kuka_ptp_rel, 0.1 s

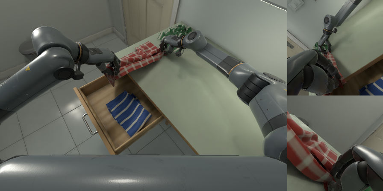R joints 52 37 -57 45 -64 29 121, 743 -126 820, 22 19 -96, 73 62 29, 11, tips 18 35 121, 25 59 123, 6 65 124, -14 62 121. L joints 13 63 -19 142 63 -67 11, 452 129 963, 5 -7 -100, -64 76 -8, 0, tips 15 -50 121, 25 -62 125, 6 -65 123, -14 -60 121. Torso joints 633. Base. Head 0 60. Camera 117 0 1371, 50 0 -87, 0 -100 0

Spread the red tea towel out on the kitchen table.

R: PTP_REL {A1 2.19, A2 -0.35, A3 -2.45, A4 -1.53, A5 -1.51, A6 1.39, A7 3.69}
R: GRIP(5.2)
R: SET_thumb({thumb_x 0.1, thumb_y -2.2, thumb_z 1.5})
R: SET_index({index_x 0.6, index_y 0.3, index_z 1.1})
R: SET_ring({ring_x -0.4, ring_y -2.2, ring_z 0.1})
